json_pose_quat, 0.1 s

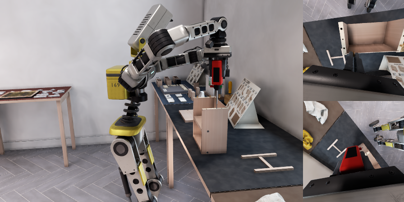R 443 -209 1240, 1 0 -100, -97 23 -1, 42. L 466 -38 1123, -1 0 -100, 7 100 0, 6. Base. Camera 380 -1414 1432, -19 95 -25, 98 18 -3
{"right": {"position": [0.443, -0.209, 1.240], "rotation": [0.003, -0.620, 0.785, -0.005], "gripper": 0.042}, "left": {"position": [0.466, -0.038, 1.123], "rotation": [0.005, -0.033, -0.999, 0.000], "gripper": 0.006}, "base": [0.000, 0.000, 0.000]}

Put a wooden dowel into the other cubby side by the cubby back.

{"right": {"position": [0.443, -0.209, 1.241], "gripper": 0.032}, "left": {"position": [0.472, -0.067, 1.100], "rotation": [0.005, -0.093, -0.996, 0.000], "gripper": 0.000}}
